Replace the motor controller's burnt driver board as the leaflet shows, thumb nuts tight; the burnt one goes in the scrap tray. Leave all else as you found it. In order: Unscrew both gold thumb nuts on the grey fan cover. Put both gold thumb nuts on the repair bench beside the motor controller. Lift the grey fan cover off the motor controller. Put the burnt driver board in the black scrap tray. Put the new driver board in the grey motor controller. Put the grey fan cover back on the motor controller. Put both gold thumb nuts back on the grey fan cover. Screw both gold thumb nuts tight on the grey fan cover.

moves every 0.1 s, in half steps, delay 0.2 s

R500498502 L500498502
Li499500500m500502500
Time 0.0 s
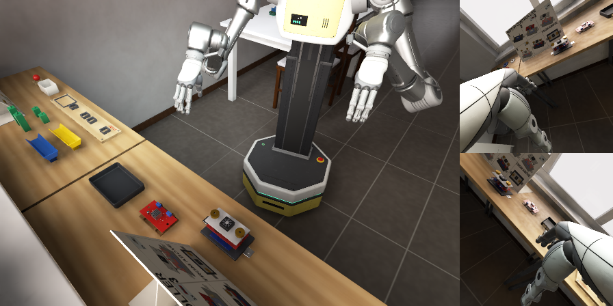C542 R463636468500600500461500408104t509490633i525612635m507613635r489613631e477641558 L593616432500600500538500592104t509510633i525388635m506387635r489387631e666626467

Li497500500m499521498r499511501
Li494500500m498547484r499545493
Li493500500m500557458r500563468
Lm501540455r501552444
Lm502516469r502522451
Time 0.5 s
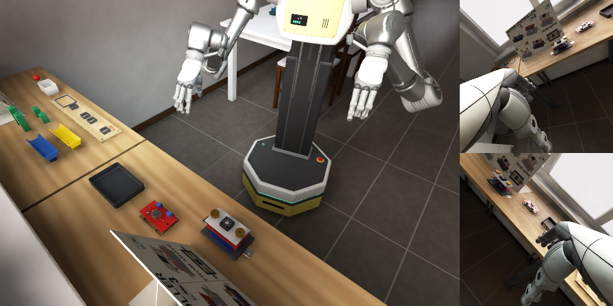C542 R463636468500600500461500408104t509490633i525612635m507613635r489613631e477641558 L593616432500600500538500592093t509510633i521388635m505413631r488406632e665626467

hold
Lm500501493r500500492
Lm500500495r500500498
Ri499500500m500498500
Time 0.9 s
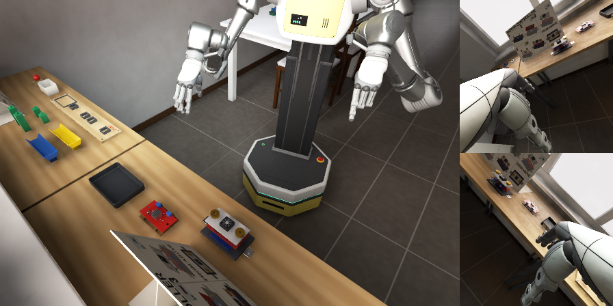C542 R463636468500600500461500408104t509490633i525612635m507613635r489613631e477641558 L593616432500600500539500592073t509510633i517389635m507453585r489456573e665626467

Ri497500500m499479498r500489501
Ri494500500m498453484r499455493
Ri493500499m500443458r499437468
Rm501460455r500449443
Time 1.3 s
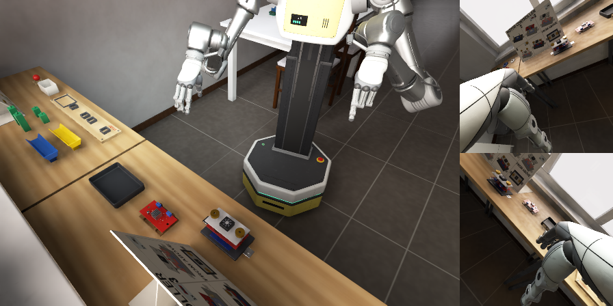C542 R463636468500600500461500408099t509490633i523612635m506598634r489605632e477641558 L593616432500600500539500592073t509510633i517389635m507453581r489457571e665626467

Rm502484469r500478451
Rr501496478
Rm500499493r501500493
Rm500500495r501500497
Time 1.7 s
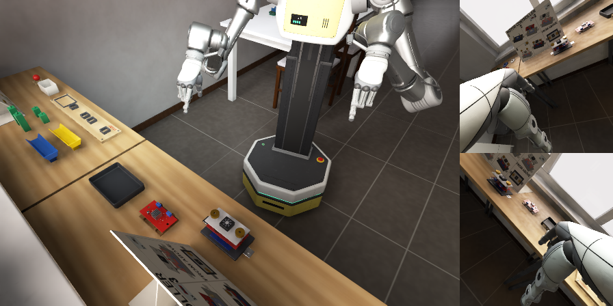C542 R463636468500600500461500408074t509490633i517612634m506547586r488543575e477641558 L593616432500600500539500592073t509510633i517389635m507453581r489457571e665626467

hold
hold
hold
B501501500
B505504497
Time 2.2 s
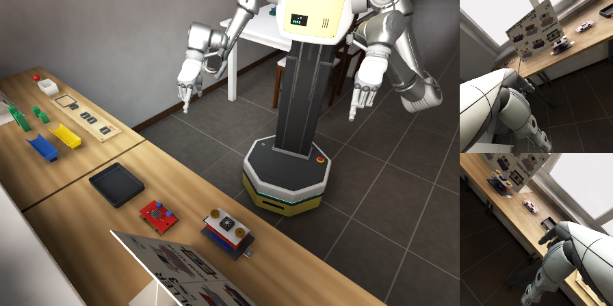C542 R463636468500600500461500408074t509490633i517612634m507547581r489543571e477641558 L593616432500600500539500592073t509510633i517389635m507453581r489457571e665626467

B512509493
B521515489
B530521485
B537526481
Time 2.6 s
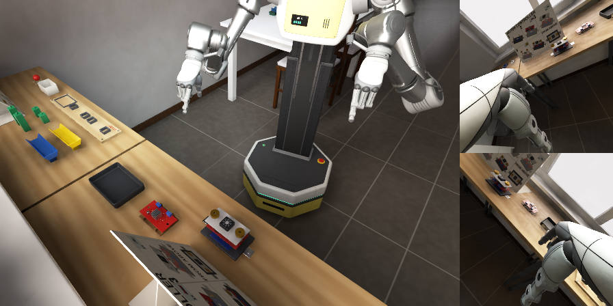C542 R462635467500600500460500408074t509490633i517612634m507547581r489543571e477641556 L592616429500600500540500592073t509510633i517389635m507453581r489457571e665626464

B543531477
B549534474
B553537472
B556539470
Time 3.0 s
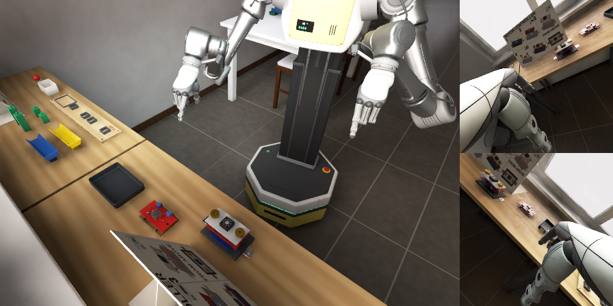C542 R460636454500600500455500411074t509490633i517612634m507547581r489543571e480641545 L587616409500600500545500589073t509510633i517389635m507453581r489457571e663626443

B558541469
R502498502 B560542469
B559541469
B557540470
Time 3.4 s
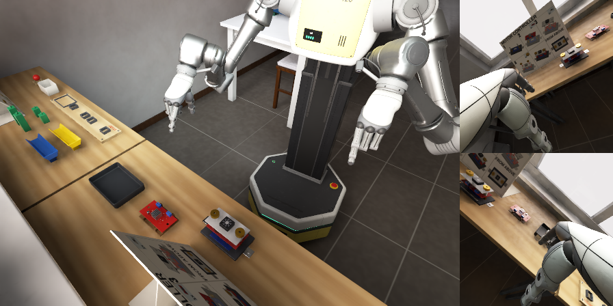C542 R456636438500600500447500415074t509490633i517612634m507547581r489543571e484641527 L579616382500600500552500585073t509510633i517389635m507453581r489457571e657626410

B554538472
B549535474
B544531477
B538527480
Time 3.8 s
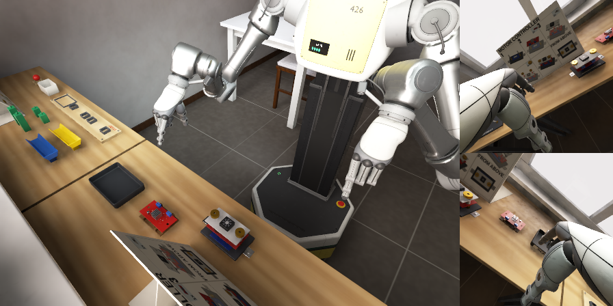C542 R451636421500600500440500420074t509490633i517612634m507547581r489543571e486641507 L569616355500600500559500580073t509510633i517389635m507453581r489457571e649626376

B531522484
B523516488
B514510492
hold
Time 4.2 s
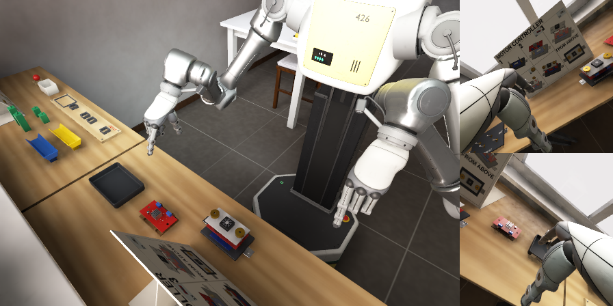C542 R447636411500600501436500423074t509490633i517612634m507547581r489543571e487641494 L561616339500600500564500577073t509510633i517389635m507453581r489457571e641626353

hold
hold
hold
hold
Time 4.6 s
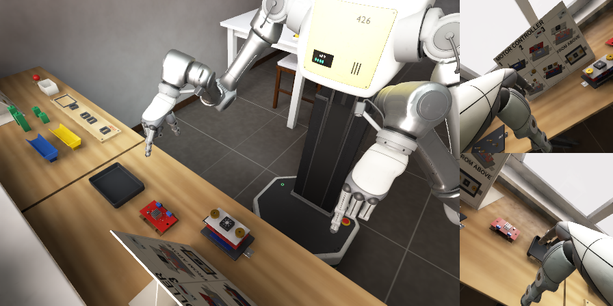C542 R446635411500600500435500424074t509490633i517612634m507547581r489543571e487641492 L559616337500600500564500576073t509510633i517389635m507453581r489457571e639626348

hold
hold
hold
hold
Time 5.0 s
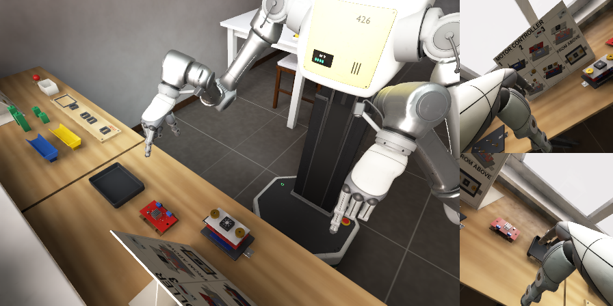C542 R446636410500600500435500424074t509490633i517612634m507547581r489543571e486641492 L559616337500600500564500576073t509510633i517389635m507453581r489457571e639626348

hold
hold
hold
hold
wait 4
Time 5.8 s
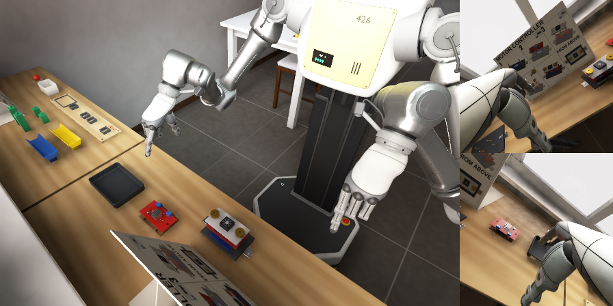C542 R446636410500600500435500424074t509490633i517612634m507547581r489543571e486641492 L559616337500600500564500576073t509510633i517389635m507453581r489457571e639626349

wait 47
R502498500t500502501i499498501 L498500502t500498501i499501500
R511500489498500498500t501506501i500491502 L488504503502500502500t501494501i500504501e504492492
R523500473496500494500t502509501i500487502 L472512503504500506500t502491501i500506501e509480483
R541502450491500490500t501510500i500487500 L448526505507500510500t502490500i500507499e505476480
R556504429489500489500i500490499 L426538506511500513500i500504499e484494493
R568506416487500487500i500491499 L410542507513500515500i500503498e461518512
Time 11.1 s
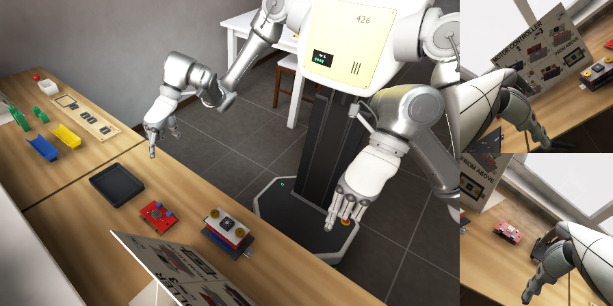C542 R449636407503600498435500424061t510497634i516601636m507547581r489543571e487642489 L555618337498600502564500577062t510503634i517398637m507453580r489457571e640624347

R570506414487500487500t501502499i500491500 L404544509513500517500t501498499i500504499e449530525
R570506416487500487500t501506500i500490500 L404546511511500517500t501495500i500508500
R570506416487500485500t502509500i500490500e526502453 L404546511511498517500t502491500i500510500
R570506414485500485500t502510500i500495500e508494466 L404546511513498519500t502490500i500511500
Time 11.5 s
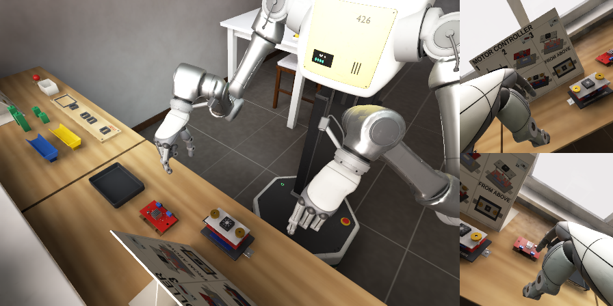C542 R463637389512599490435500424048t511503634i516588635m507547581r489543571e494644478 L536627339489599511565499576052t511497634i516404635m507453580r489457571e633625348

R570506416485500485500t502510500i500496500e493490474 L404548511513500517500t502489500i500510500
R568516420487498487500t502510500e501494476 L411552517509500516500t502489500i500505500
R566528426489498489500t500499500i499500500e499494482 L419556522507500514500i500505500
R553542447t500510499i501486498m500500498r500500499e506500496 L443558525t500491499i501513498m500500499r500500499
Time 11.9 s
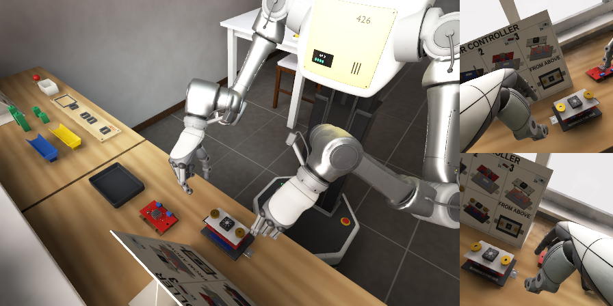C542 R478639371522596482435501424032t513516634i516580635m507547580r489543571e497643470 L516637341479596520565499576033t513484634i517418636m507453580r489457571e623631354

R536552470t500499500i500499500m500501500r500501500e503504510 L467556522t499504500i499501500m500500499r501500500
R517550489t500502500m500500501r500500501e503508516 L487548515t499503500i499498500m500499500
R506540500t500504500i500500501m500500501r500500501e503508518 L496536506t500499500i500499500m500500501
R500522502t501503500i500502500e503506512 L500520504t500497500i500499500r499500500
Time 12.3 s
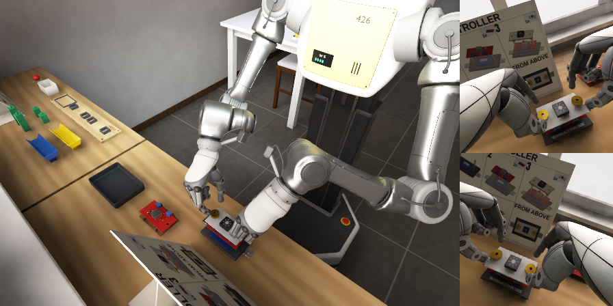C542 R488648360526594479436501423025t514520634i517575635m507547580r489544571e498643468 L505649345475594522565499576025t514479634i517423635m507453580r490457571e616636360

R500508502e502502504
hold
hold
hold
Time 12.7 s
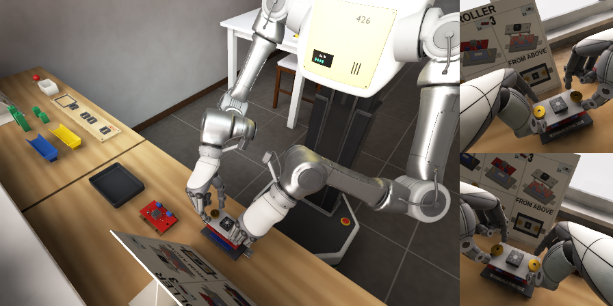C542 R488653360526594478436500423023t514523634i517578635m507547580r489543572e498644470 L505652346474594522565500576024t514478634i517421635m507453581r489457571e617638362

hold
R500496502
L502496502
R502496502
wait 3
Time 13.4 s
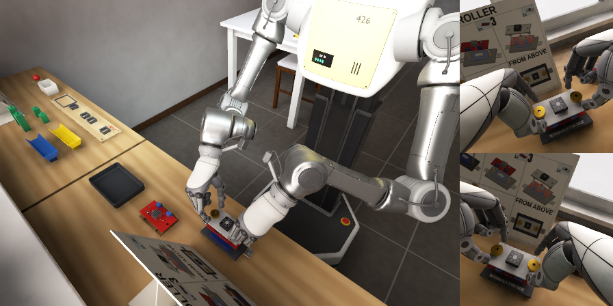C542 R487652360526594478436500423024t514523634i517579635m507547580r489543572e498644470 L505652346474594522565500576024t514478634i516421635m507453581r489457571e617638362

R487502513t500503500i499498500 L487504513t501497500i500503500
R479506525t501504500i500497500 L479508525t501496500i500504500
R490506533i500496500 L490504533i500504500
R515502527t500504499i500495499r500500499 L515500525t501489498i501512498m500500499r500500499
R542498498t502521494i503479494m500500497r500500497 L542498500t500501500i500501500m500499500r501500500
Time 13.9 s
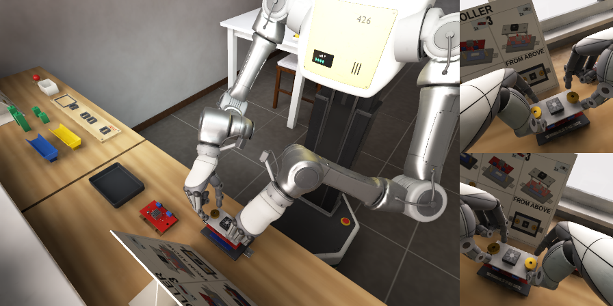C542 R485653362526594478436500423021t514525634i516577635m507547580r489543572e498644472 L503653348474594522565500576021t514475634i517423635m507453580r489457571e615638364

R552496465t500500501i500499501m500501500r500500499e506494470 L550500467t500496499i500505499m500500499
R529500442t500508498i503485497m500500499r500500499e488482455 L523502441t499504501i498497500m500500501r500500501
R489508444t501518493i505470490m500500497r500501497e478478459 L491508436i498501500
R453504480t499493502i499504501m500500501r500500501e471484489 L457508478i497496501
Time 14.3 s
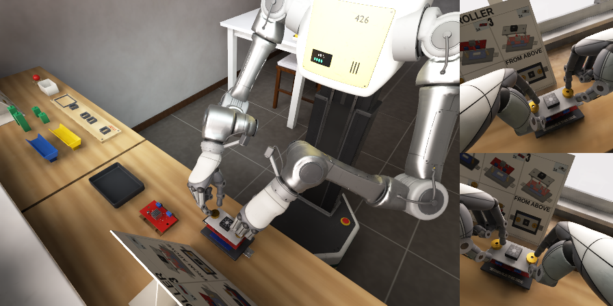C542 R489652363526594477435499424008t517538631i516576635m507547579r489543570e499645472 L507652349473594522565501576017t515471633i519424636m507453580r490457571e620639364

R443498527t497485504e471492528 L445498527i499499500
R471500564498502500500t496481504e489508551 L477494561
R508506572t495475505r500500501 L515494563498498500500t501491499
R550508527t496475505i500501500 L547498524m500500499
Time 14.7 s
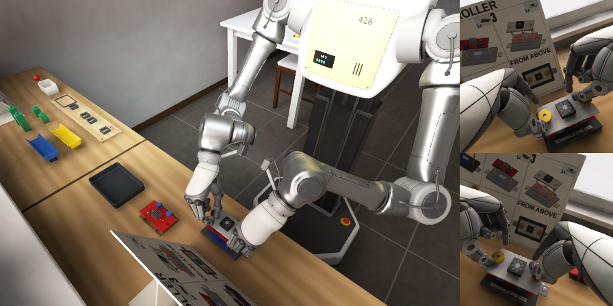C542 R486653356526594478436500423000t518546630i517570635m507547579r489543570e495642468 L503654342474594523565499576025t513481635i516425635m507453581r489457572e615637362

R559500473t499493501 L557498473t500498500
R527500441t501504500 L525502441i500502500
R489504441i502491499 L489508437t500501500e484476469
R451502483 L453508478i498499500
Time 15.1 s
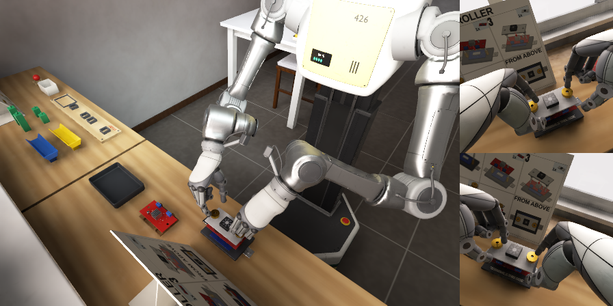C542 R489653364526594476435499424029t513520635i515582636m507547580r489543571e498645473 L507652349473594521565501576019t515472634i518422636m507453580r489457572e620639365

R443498529500500500500i500499500 L445496529i499500500
R475494561t501503499 L479494563
R515496559t502509498 L517496561t502490499
R551498517t501504499 L551498517t500496500
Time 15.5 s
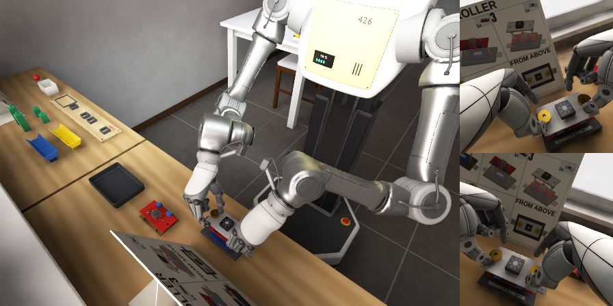C542 R485654358526594478436500423025t513519635i517574635m507547580r489544571e495643470 L503654343474594522564499577025t513481635i516426635m507453580r489457572e615637362

R559498471t500501500 L557498471t500499500
R527500443 L525500441
R487502443i502490499e482478455 L487504441i499509499
R451498485e465480490 L451498485
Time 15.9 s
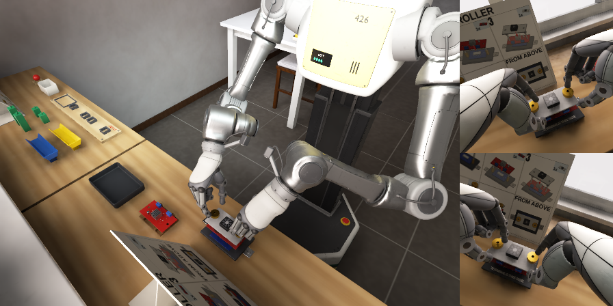C542 R490653363526594477435499424021t515528634i515583636m507547580r489544571e499645473 L507653349473594521565501576021t515472634i517418636m507453580r489457572e620639364

R442498531i500499500 L446496531i500501500
R473496559t500502500 L479494561e481508517
R515498557t501508499 L517498559t502491499
R551498515t501503500 L551500515t501496500
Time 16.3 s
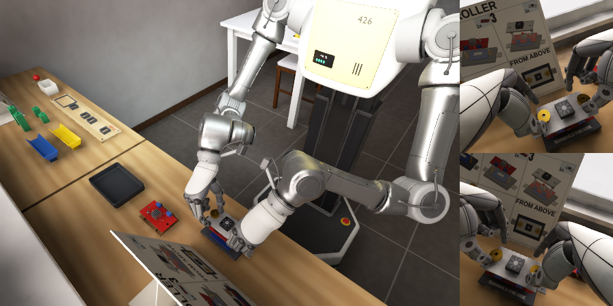C542 R485653358526594478436500423024t514520635i517573635m507547580r489544571e495642470 L503653343474594522564500577025t513481635i516426636m507453580r489457572e614637362

R559498473t500501500 L557498473t500499500
R527500443 L525500443t500501500
R487500443t500499500i502490499 L487500443i499510498
R451498485i500496499 L453496482
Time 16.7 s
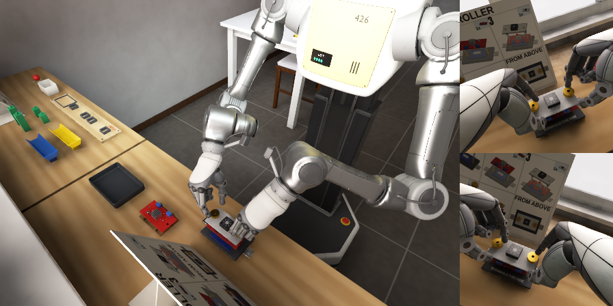C542 R490653363526594477435499424021t515528634i515583636m507547580r489544571e498645473 L507653349474594521564501576021t515472634i517417637m507453580r489457572e620639364

R443498529i500499500 L443496529i500501500
R475496559i500501500 L477496559
R515496557t502508499 L517498559t502491499i500499500
R551498517t501503500e519512509 L553500519e546512504
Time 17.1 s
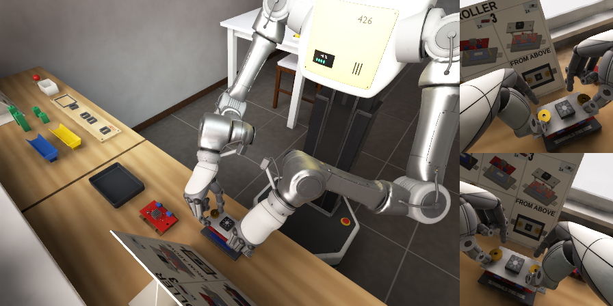C542 R485653358526594478436500423024t514520635i517573635m507547580r489544571e496643470 L503653343474594522564499577025t513481635i516426635m507453580r489457572e615637362

R557498471t500501500 L559498473t500499500
R527500443 L525500443
R487502443i502490499 L487502441i499510499
R451498485 L451498485
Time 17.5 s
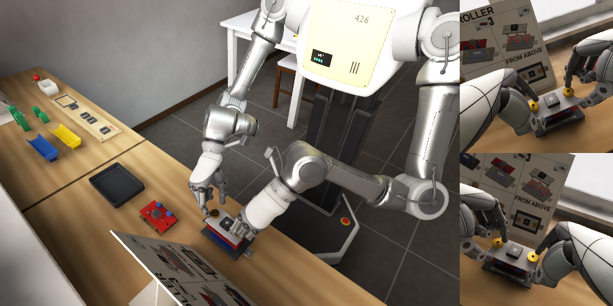C542 R490653363526594477435499424022t515527634i515583636m507547580r489544571e498645473 L507653349473594521564501576021t515472634i518417636m507453580r489457572e620639364

R443498529i500499500 L444498531i500501500
R473496559 L477494561
R513498557t501507499 L517496559t502491499
R551498517 L553500517e548510503
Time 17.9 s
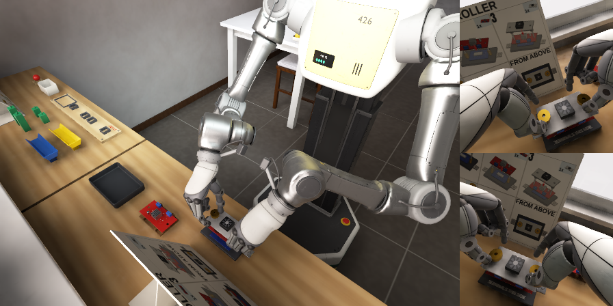C542 R485653358526594478436500423024t514521635i517574635m507547580r489544571e495643470 L503654343474594522564499577025t513481635i517426635m507453580r489457572e615637362

R559498471 L559500473t500499500
R527498443 L525500443
R493500438i502490499 L491502438i499510499
R476498463 L476496463
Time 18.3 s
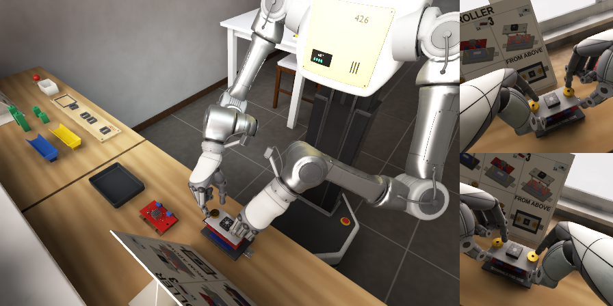C542 R490653363526594477435499424022t515527634i515583636m507547580r489544571e499645473 L507653349473594521564501576021t515472634i518417636m507453580r489457572e620639364

Ri500499500 Li500501500
hold
L502496504
R496498504 L496498506
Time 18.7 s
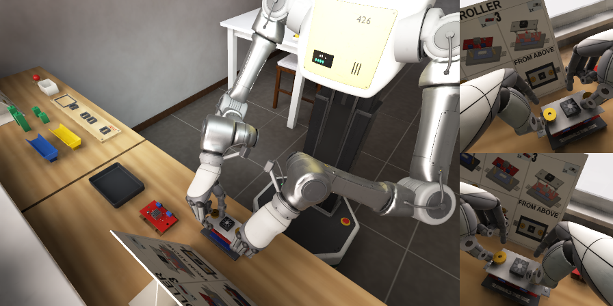C542 R488654354526594478436500423017t515527634i517574635m507547580r489544571e498642466 L506654340474594522564500577017t515473634i517427636m507453580r489457572e618636360

R473498521e479496519 L475500521
R456498542 L458498542
R475500559 L479498561
R513500557t501507499 L515498559t501492499
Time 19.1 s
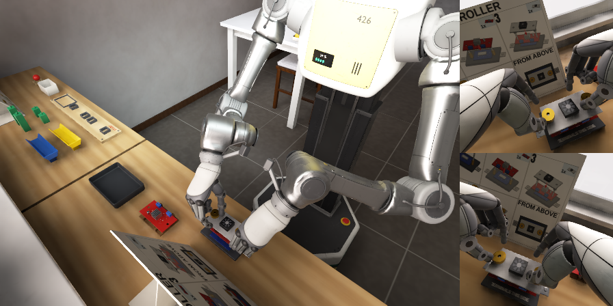C542 R488653355526594478436500423018t515526634i517574635m507547580r489544571e497642467 L505653340474594522564500577018t515474634i517426636m507453580r489457572e617636361

R551498517 L551500517
R561496473 L559498473t500499500
R529498442t500499500 L525500443e520482471
R489500443i502491499 L487502441t500501500
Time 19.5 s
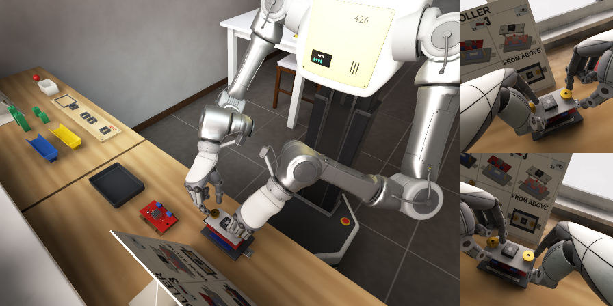C542 R487653365526594477435499424018t515527634i516577636m507547580r489544571e497645475 L505653351474594522564500577018t515473634i517424636m507453580r489457572e618640365

R451498485 L453498482i499505499
R444498531i500499500 L446498531i499501500
R475496559t500503500 L477494561
R515496557t501508499i499500500 L517496559t501491499
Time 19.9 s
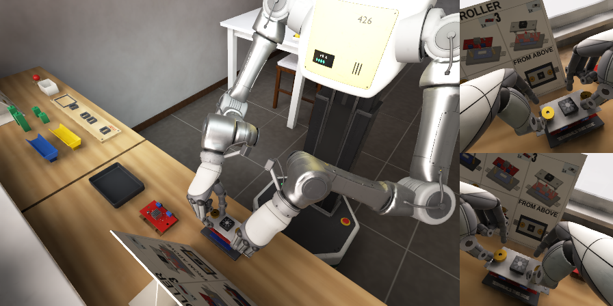C542 R488654356526594479436500423020t514524634i517574635m507547580r489544571e497643468 L505654341474594522564500577020t514476634i517426635m507453580r489457572e617636361

R551498515e519512509 L551500517
R559498471t500501500 L559500473t500499500
R527500443 L525500443
R489500443i502491499 L487500443i499510498
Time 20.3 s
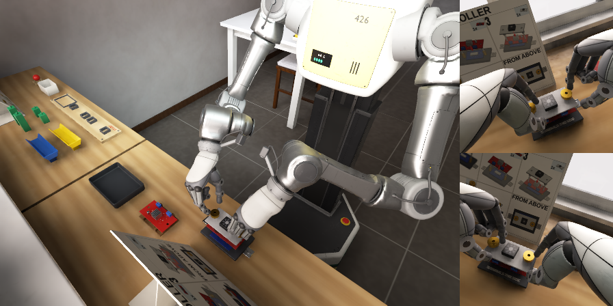C542 R487653365526594477435499424019t515527634i515577636m507547580r489544571e497645475 L505653351474594522564500577018t515473634i516423636m507453580r489457572e618640365

R453498484 L451496485e453482484
R443498529i500499500 L445498529i500501500
R475496559 L477496559
R515496557t502508499 L517498559t501491499i500499500
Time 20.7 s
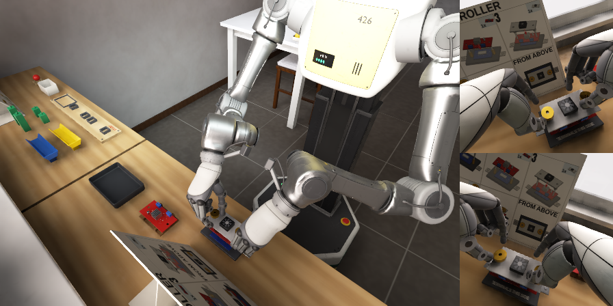C542 R488653356526594478436500423019t514525635i516574635m507547580r489544571e496642468 L505654341474594522564500577020t514476634i516426635m507453580r489457572e617637361

R551498517t501503499 L551498517
R559498473 L559498473t500499500
R527500443t500499500 L525500443
R489500443i502490499 L487500443t500501500i499510499
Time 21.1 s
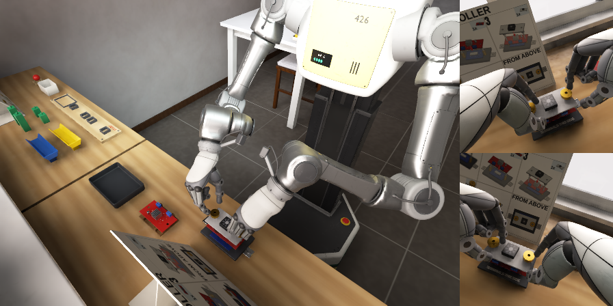C542 R487653365526594477435499424018t515528634i515577636m507547580r489544571e497645475 L505653351474594522564500577018t515472634i517423636m507453580r489457572e618639365

R451498483 L451496485
R443498529i500499500e465490526 L444498531i500501500
R475496559 L477496561
R515496557t502508499i500501500 L517498559t502491499e517516519
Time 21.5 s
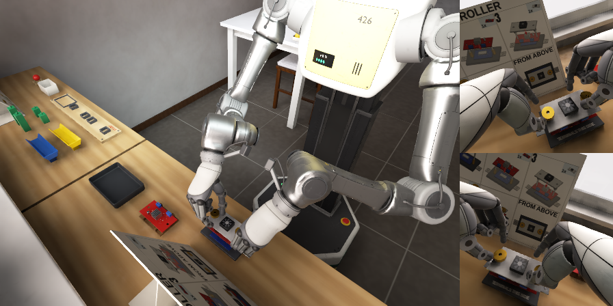C542 R488653356526594478436500423020t514524634i516574635m507547580r489544571e497643467 L505653341474594522564500577020t514476634i516426635m507453580r489457572e617637361

R551498515 L553498517
R559498471t500501500 L559498471t500499500
R529500442 L525500443
R489500443i502490499 L487502443i499510499
